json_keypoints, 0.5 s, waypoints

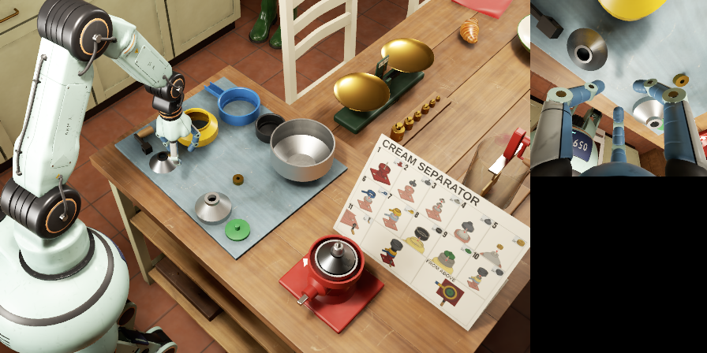R 385 50 115, 1 -2 -100, 18 -98 2, 47, tips 0 -31 146, 28 16 147, -28 16 146. Base. Camera -224 -810 1303, 46 41 -78, 66 -75 0
{"arm": {"points": [384.0, 51.7, 234.7, 379.3, 82.7, 114.1, 391.3, 16.4, 115.4], "thumb": [0.0, -31.3, 146.1], "index": [27.5, 16.2, 146.5], "middle": [-27.7, 15.9, 146.2]}, "base": [0.0, 0.0, 0.000]}

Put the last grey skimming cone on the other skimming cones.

{"arm": {"points": [383.2, 136.0, 196.9, 377.7, 169.4, 76.9, 390.3, 103.0, 76.8], "thumb": [0.0, -31.4, 146.1], "index": [27.4, 15.9, 146.5], "middle": [-27.0, 15.9, 146.1]}}
